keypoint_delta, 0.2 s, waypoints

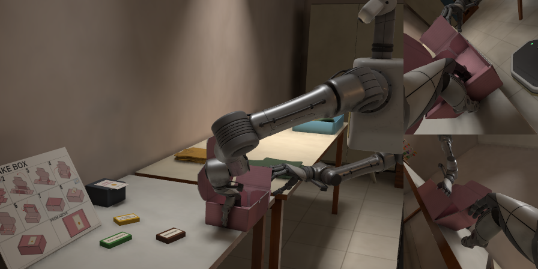R 295 575 1864, -80 59 -10, -53 -77 -35, 60, tips 12 12 134, 25 88 136, 7 88 136, -11 90 131. L 114 629 1625, -6 100 -1, -47 -3 -88, 53, tips 13 -15 134, 25 -83 135, 7 -85 135, -11 -86 131. Base. Camera 1429, 0 19 98, 100 -2 0

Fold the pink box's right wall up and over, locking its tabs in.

R463477489516507476532525448t500503499i500500500m500500500r500499500 L500514496502498506488501479t501496500i499511500m499501500r500500500 B500500500
